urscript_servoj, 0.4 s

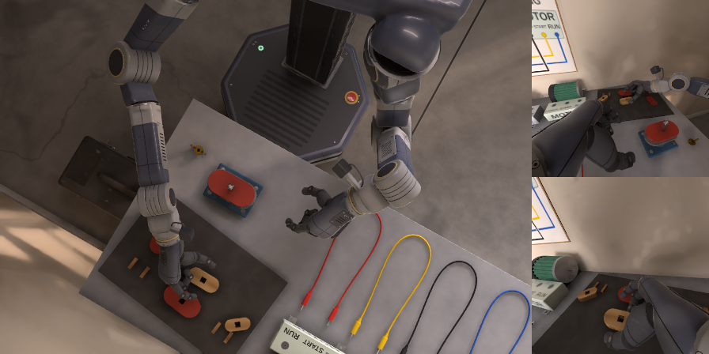R joints 11 53 -63 57 53 -33 50, 653 83 54, 1 72 -70, 100 -1 0, 45, tips 15 6 125, 15 88 125, 6 44 74, -10 40 66, -21 39 59. L joints 50 24 -24 126 56 -106 25, 406 194 191, 1 -59 -81, -100 -2 0, 37, tips 15 -11 125, 15 -83 126, 6 -44 74, -10 -40 66, -21 -40 59. Torso joints 597. Base. Camera 495 170 1440, -9 -5 -99, -49 87 0
servoj([0.1854, 0.9281, -1.0977, 0.9999, 0.9316, -0.5769, 0.8745]) # right
rq_move(136) # right
set_thumb([0.015, 0.006, 0.125]) # right
set_index([0.015, 0.088, 0.125]) # right
set_middle([0.006, 0.044, 0.074]) # right
set_ring([-0.010, 0.040, 0.066]) # right
set_little([-0.021, 0.039, 0.059]) # right
servoj([0.8763, 0.4271, -0.4114, 2.1967, 0.9753, -1.8498, 0.4310]) # left
rq_move(156) # left
set_thumb([0.015, -0.011, 0.125]) # left
set_index([0.015, -0.083, 0.126]) # left
set_middle([0.006, -0.044, 0.074]) # left
set_ring([-0.010, -0.040, 0.066]) # left
set_little([-0.021, -0.040, 0.059]) # left
set_torso([0.597])
set_base([0.000, 0.000, 0.0000])

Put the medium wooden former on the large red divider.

servoj([0.1822, 0.9232, -1.0984, 0.9897, 0.9258, -0.5648, 0.8727]) # right
rq_move(138) # right
set_thumb([0.015, 0.008, 0.125]) # right
set_index([0.015, 0.085, 0.125]) # right
set_middle([0.006, 0.043, 0.074]) # right
set_ring([-0.010, 0.041, 0.066]) # right
set_little([-0.022, 0.040, 0.059]) # right
set_thumb([0.014, -0.011, 0.125]) # left
set_index([0.016, -0.083, 0.126]) # left
